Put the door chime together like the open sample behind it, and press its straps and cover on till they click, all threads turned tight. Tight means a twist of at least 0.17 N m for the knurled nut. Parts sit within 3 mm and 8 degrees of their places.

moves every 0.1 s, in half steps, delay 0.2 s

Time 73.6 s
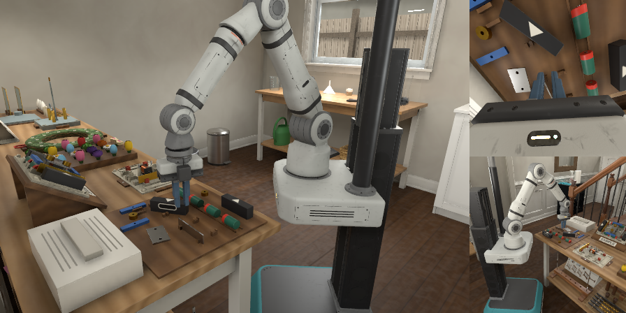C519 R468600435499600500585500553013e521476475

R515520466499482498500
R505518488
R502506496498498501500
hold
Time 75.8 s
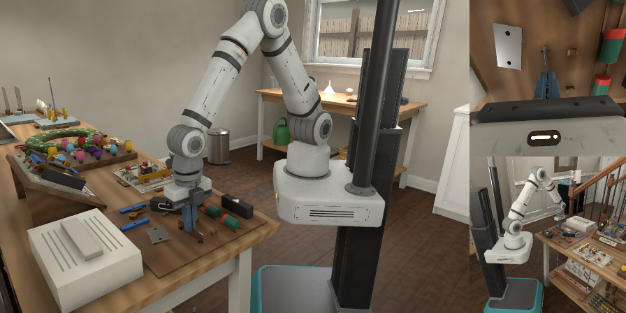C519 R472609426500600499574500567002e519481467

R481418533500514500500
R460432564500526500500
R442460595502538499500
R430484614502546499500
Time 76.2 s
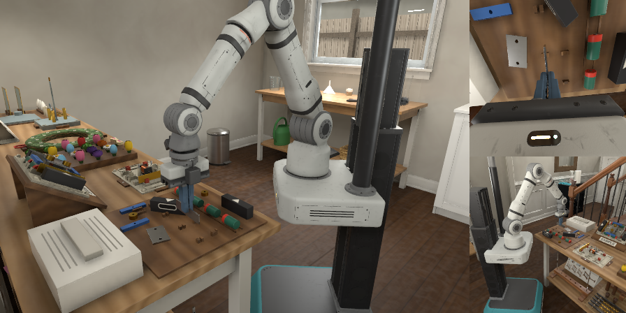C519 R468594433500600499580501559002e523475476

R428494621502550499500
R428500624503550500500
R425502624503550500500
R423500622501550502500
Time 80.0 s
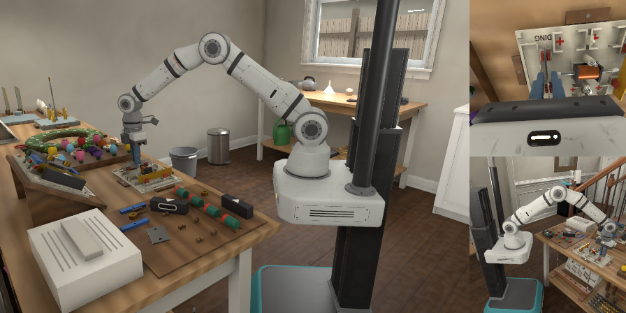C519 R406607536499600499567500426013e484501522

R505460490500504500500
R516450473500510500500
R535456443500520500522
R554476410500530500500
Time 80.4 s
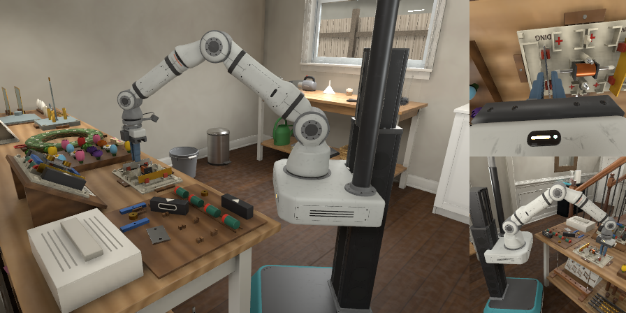C519 R406601535499600499566500425013e487496520

R566494387500538500500
R574500378499542498500
R575498376499544498500
R577498375499544498500
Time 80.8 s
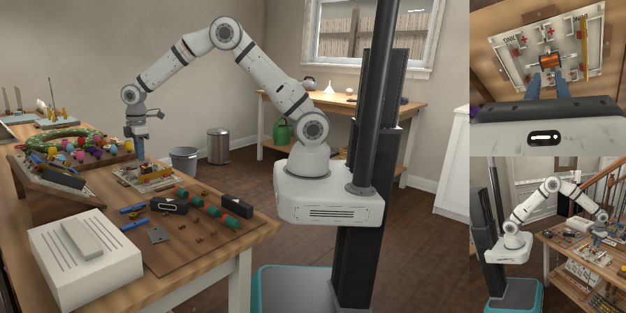C519 R418597515499600500547500412034e496486510

R575500373499544498500
R574500375499544498500
R574500375499544498500
R574498375500544500500
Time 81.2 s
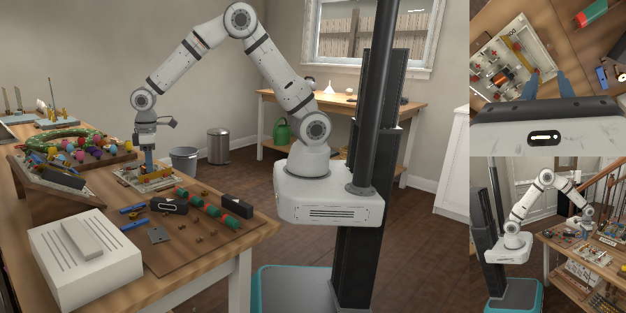C519 R433597489500600500517500401035e506479498

R571500380500540500500
R563502392499536498500
R547512420497528500500
R526522454497516500500
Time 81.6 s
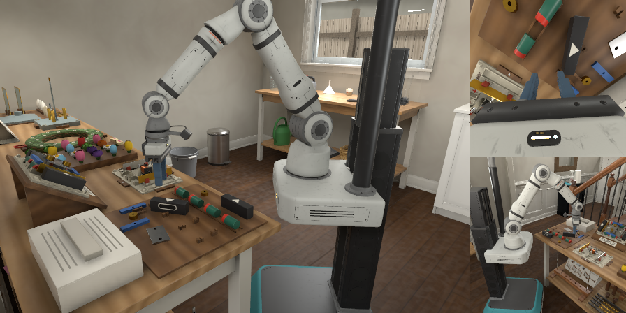C519 R448597464499600500487500401035e514476487

R510524481499508498500
R502514496
hold
hold
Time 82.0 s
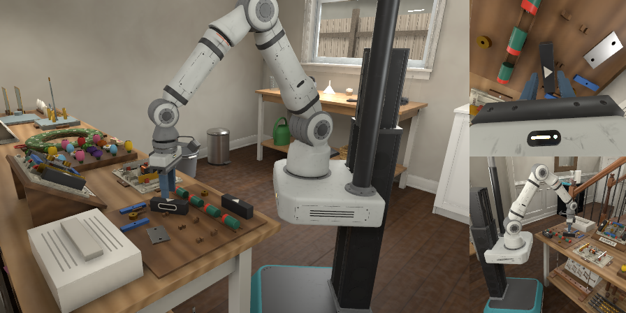C519 R453601456500600500476500403035e513477484

R500508500
R500516500
R500524500
R499528498
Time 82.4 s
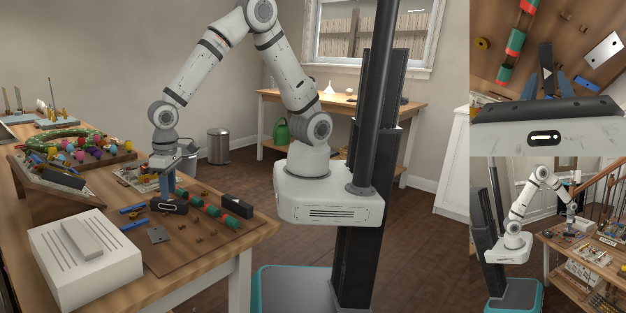C519 R453602456500600499476499403035e512478484

R500526500501500502500
R500520500501500502465
R500510500
hold
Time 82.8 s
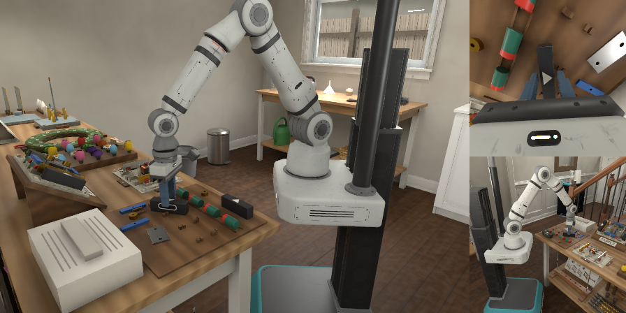C519 R453607456500600500476500403035e510480482

hold
hold
hold
R500498500
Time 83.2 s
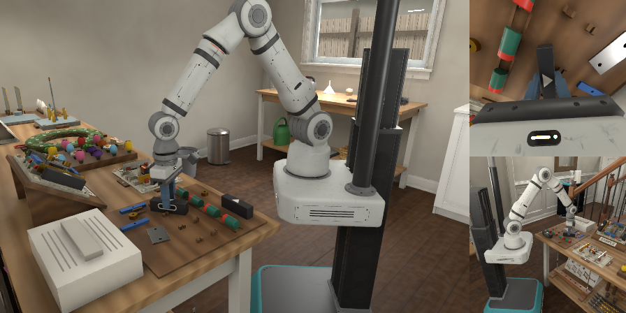C519 R453608456500600500476500403025e509480482

R500484500
R500464503
R493436514500496500500
R484422530500490500500
R463434558500480500500
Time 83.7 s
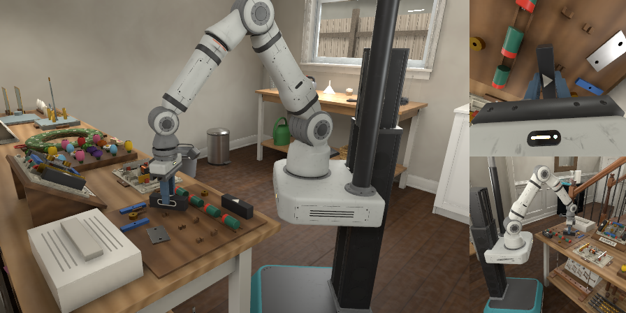C519 R453601457499600500477500403025e513477484

R447460586500472500500
R434484607500466497500
R430494614502464499500
R428500615501462502500
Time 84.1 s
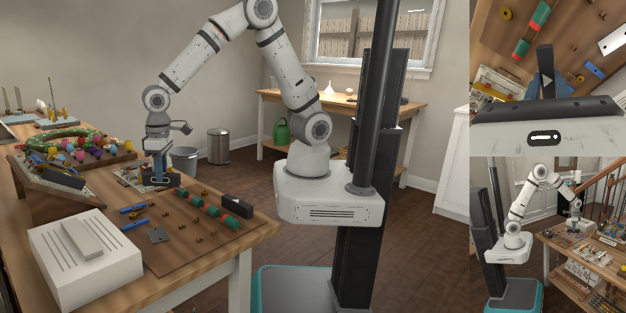C519 R443592473500600499496499400025e513475493

R428502615500462503500
R429502617501462502500
R428500618501462502500
R427500617501462502500
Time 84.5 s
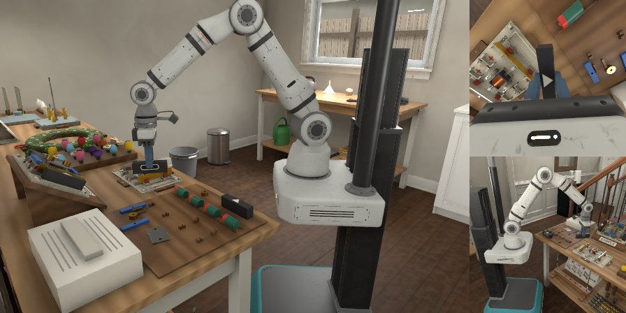C519 R428592497500600499523499403025e504480503

R428500618501462502500
R428500615503462500500
R431502613500462500500
R438514602500466500500
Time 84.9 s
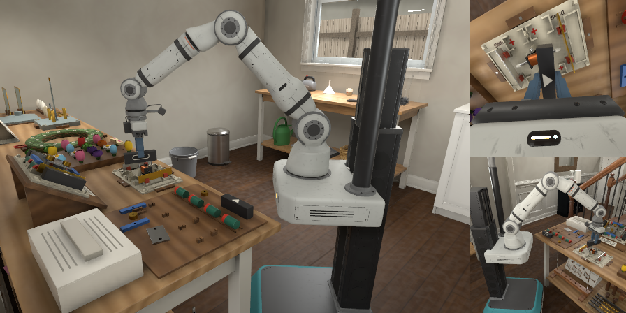C519 R411592524500600499551500414025e494488514

R447526586501472502500
R463542558501480502500
R479552534501488502500
R489552515
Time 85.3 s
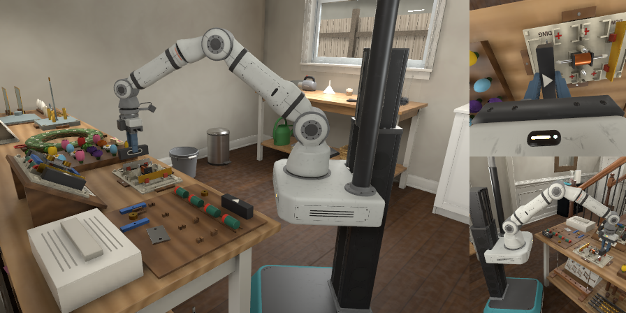C519 R401598540500600499566499425025e485500523

R495540504501498502500
R500522500
hold
hold
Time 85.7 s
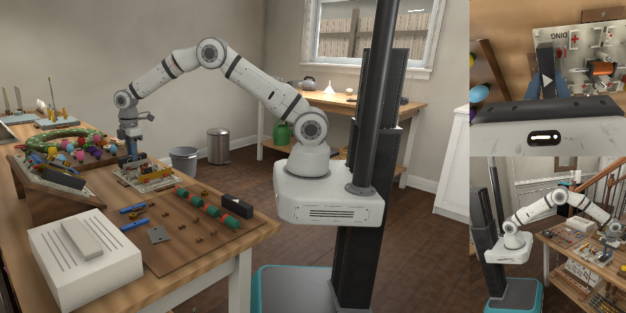C519 R400605541499600500567500426025e482505524

hold
R501500502495500491500
R503504503490500485500
R500506503491500487500
R500506500
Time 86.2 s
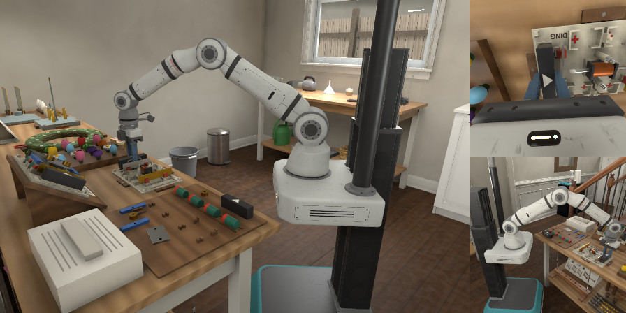C519 R401606541504600496567494426025e480508525

R499502498
R494502500501500502500
R497502500505500509500
R500504497510500515500
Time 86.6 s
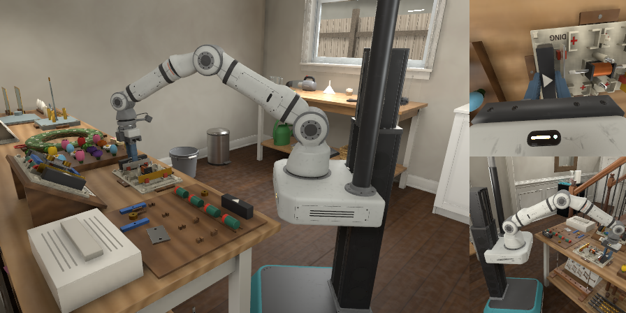C519 R400607542507600495567491426025e478510526

R504504499508500512500
R504508499
R503508500
hold
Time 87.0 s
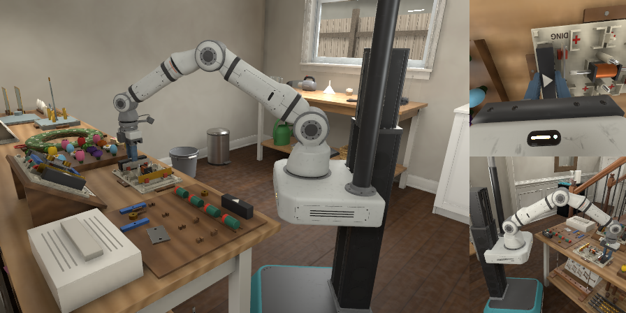C519 R400608541500600499567500426025e481506525

hold
R502500499500500500510
R502500499500500500506
R500500500
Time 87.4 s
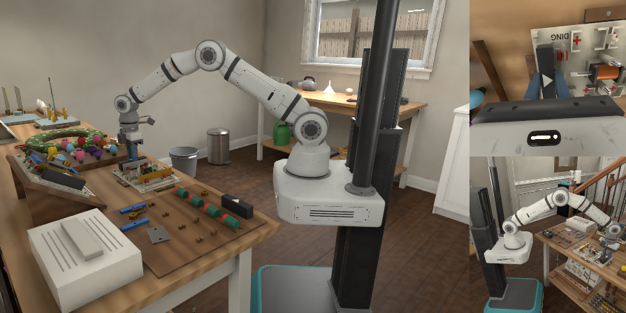C519 R400608541500600499567500426025e481506524

hold
R501492502
R501478502
R502460499
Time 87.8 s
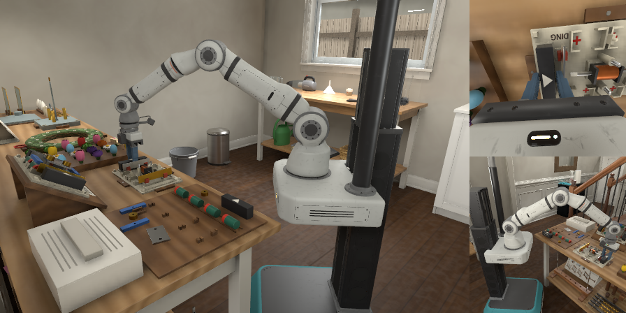C519 R401608541500600499567500426031e481506524

R505446496500502500500
R518448484500508500504
R542468466500518500500
R568486444500528500500
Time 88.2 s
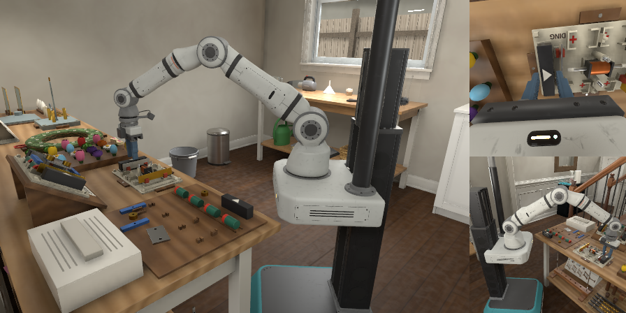C519 R401600541499600499566500425031e485500523

R587494427500538500500
R599498416500544500500
R602500414499546498500
R604500412499546498500
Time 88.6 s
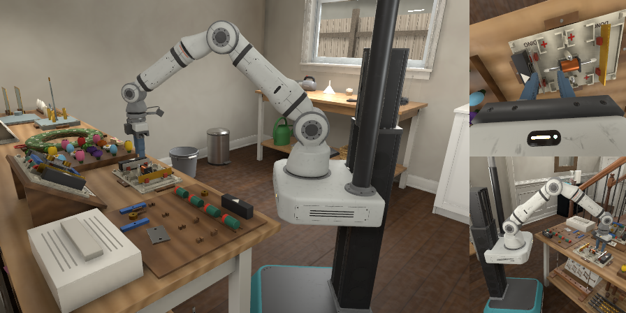C519 R419597526499600500544500410035e496487516

R605498414499544498500
R605498414499544498500
R602500414499546498500
R604500412500546500500
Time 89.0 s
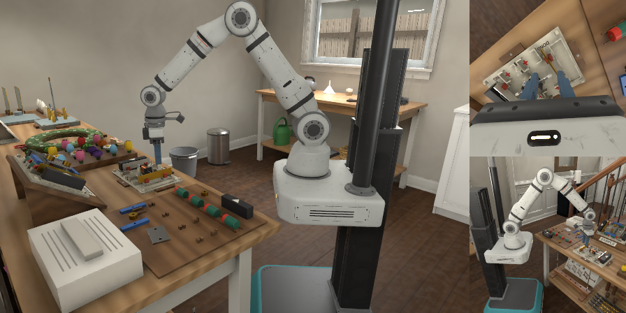C519 R438597510499600500517500402035e510476508

R604498412500546500500
R604498412499546498500
R602500414499546498500
R602500414499544498500
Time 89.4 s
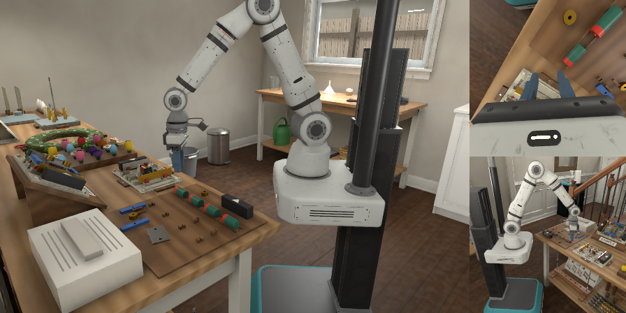C519 R460597492499600500484500401035e524469501

R604500412499544498500
R603500411497546500500
R603500411497546500500
R595500417499542498500
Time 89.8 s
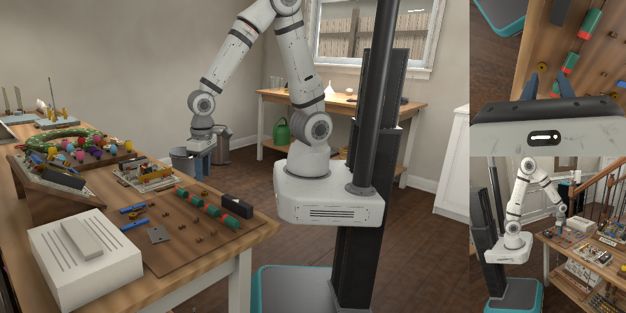C519 R481597474499600500453500412035e536465496

R582504429499536498500
R556512449499526498500
R530522471497514500500
R511522488
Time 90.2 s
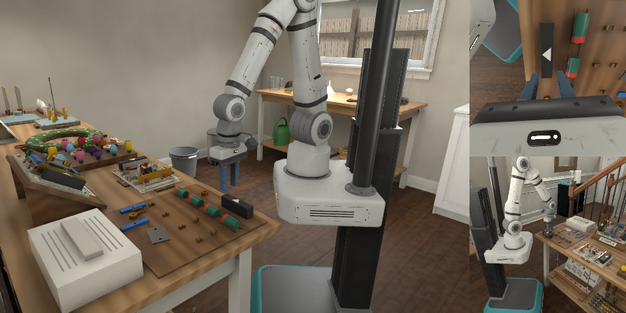C519 R500598459499600500430499428035e543464492

R503512495
R500502497500500500500
hold
hold
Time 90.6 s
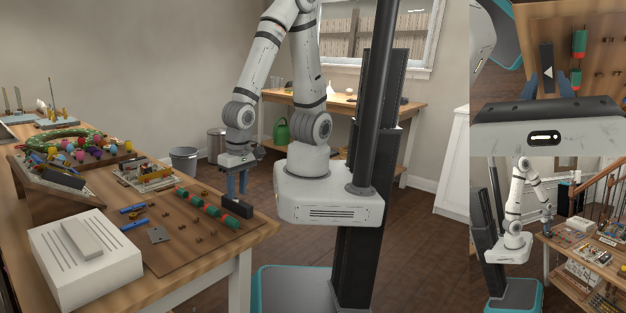C519 R503601456499600499427499431035e542465490

hold
R500508500502500499500
R500516500
R499524498500500497500
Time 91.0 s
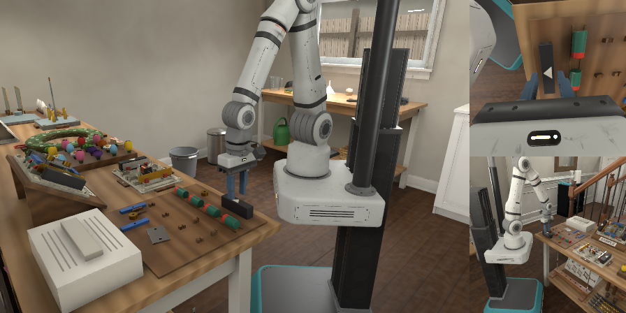C519 R502602456499600500427499431035e541465489

R500528500
R500526500
R500520500500500500465
R500510500
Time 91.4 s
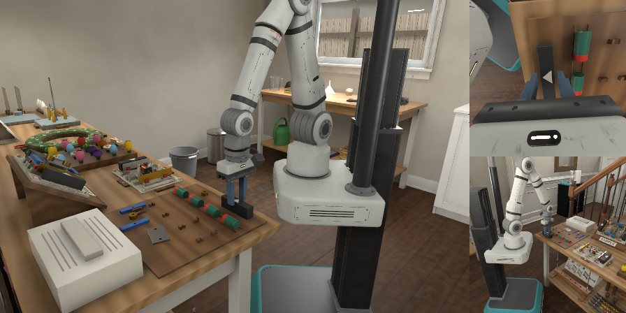C519 R502607456500600500427500431035e536467485

hold
hold
hold
hold
